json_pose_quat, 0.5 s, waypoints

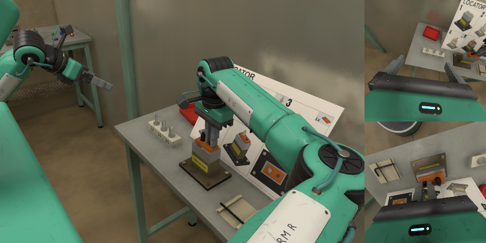R 590 140 980, 0 -1 -100, 10 99 -1, 12. L 418 467 1101, 78 1 -62, 3 -100 2, 110. Base. Camera 125 -300 1442, 53 66 -53, 78 -63 0
{"right": {"position": [0.590, 0.140, 0.980], "rotation": [0.001, -0.050, -0.999, 0.004], "gripper": 0.012}, "left": {"position": [0.418, 0.467, 1.101], "rotation": [0.003, 0.900, 0.017, 0.435], "gripper": 0.110}, "base": [0.000, 0.000, 0.000]}

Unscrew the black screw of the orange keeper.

{"right": {"rotation": [0.004, 0.465, -0.885, 0.000], "gripper": 0.026}, "left": {"position": [0.417, 0.468, 1.101], "rotation": [0.003, 0.900, 0.017, 0.436]}}
